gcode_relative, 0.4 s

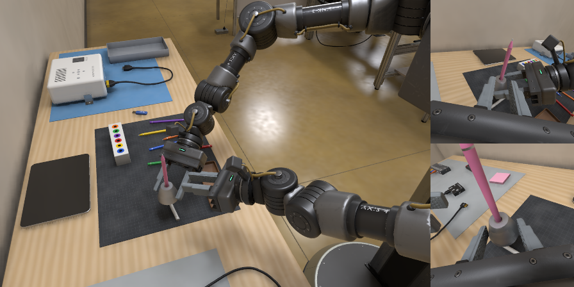R 725 -253 84, 64 59 -50, 68 -73 0, 53. L 681 -199 153, 69 -68 -26, -70 -71 0, 26. Camera 816 268 674, -30 -71 -64, -92 39 0

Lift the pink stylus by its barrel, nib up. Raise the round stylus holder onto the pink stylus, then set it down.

T1 G91 G1 X23.1 Y-44.8 Z-9.0 A-0.1 B0.2 C-16.9 S41.0
T2 G91 G1 X-5.4 Y5.8 Z1.1
